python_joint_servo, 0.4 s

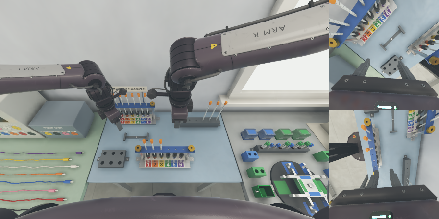R joints 125 18 -118 113 -63 25 92, 411 -46 1149, -1 -1 -100, 100 0 -1, 31. L joints 110 44 -127 103 -64 8 -83, 476 240 1041, 0 0 -100, -75 -66 0, 80. Torso joints 881. Base. Head 0 52. Camera 132 2 1584, 61 0 -79, 0 -100 0
right.servo_j([2.184, 0.316, -2.065, 1.969, -1.094, 0.430, 1.608])
right.gripper.move(0.031)
left.servo_j([1.913, 0.773, -2.223, 1.794, -1.123, 0.148, -1.446])
left.gripper.move(0.080)
torso.move(0.881)
base.move(0.000, 0.000, 0.000)
head.move(0.000, 0.907)

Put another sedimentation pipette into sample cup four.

right.servo_j([2.203, 0.449, -2.242, 1.795, -1.099, 0.461, 1.264])
left.servo_j([1.915, 0.775, -2.223, 1.795, -1.124, 0.149, -1.447])
